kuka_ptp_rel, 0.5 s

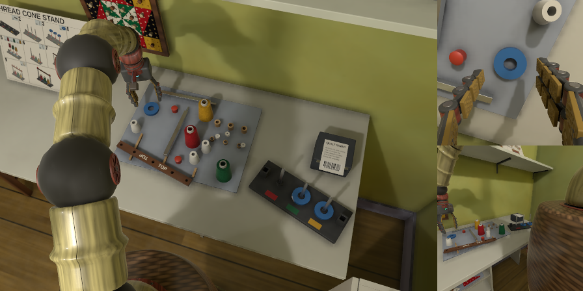R joints -1 61 21 52 0 46 2, 789 6 909, 0 -1 -100, 2 100 -1, 72. Torso joints 412. Base. Camera -15 -197 1931, 49 -2 -87, -13 -99 -4

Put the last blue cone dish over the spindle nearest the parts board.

PTP_REL {A1 -0.17, A2 1.67, A3 -0.47, A4 -1.42, A5 0.44, A6 0.38, A7 -1.76}
